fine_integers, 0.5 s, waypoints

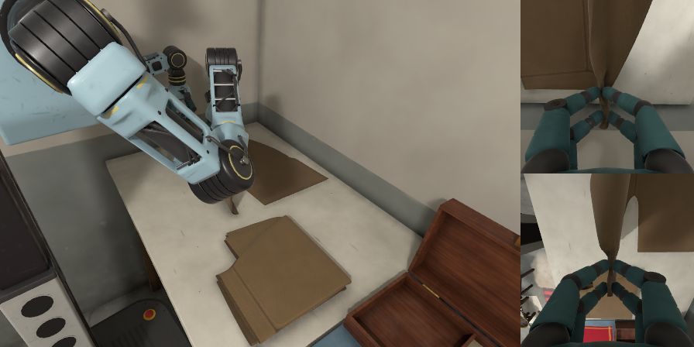R 397 -75 240, 0 0 -100, 99 -10 0, 0, tips 19 -3 131, 19 13 131, -19 12 131, -19 -4 132. L 474 322 151, 0 0 -100, -99 10 0, 0, tips 19 0 129, 19 -16 129, -19 -11 127, -19 5 127. Base. Camera -11 -686 669, 54 61 -57, 77 -64 4
39703,-7520,23992,23342,21012,-60,0,1892,-286,13112,1857,1295,13071,-1857,1211,13135,-1857,-427,13181,47402,32181,15094,21002,-23333,-4,0,1890,24,12884,1857,-1571,12937,-1857,-1146,12747,-1857,471,12663,0,0,0

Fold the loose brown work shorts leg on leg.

48175,-8467,26053,23353,20988,-4,0,1868,2060,11659,1857,-2095,11019,-1857,-2138,10971,-1857,3084,10618,52594,31565,16396,21018,-23360,31,0,1881,-1803,11734,1857,1401,11286,-1857,1127,11467,-1857,-1699,11274,-5,18,2
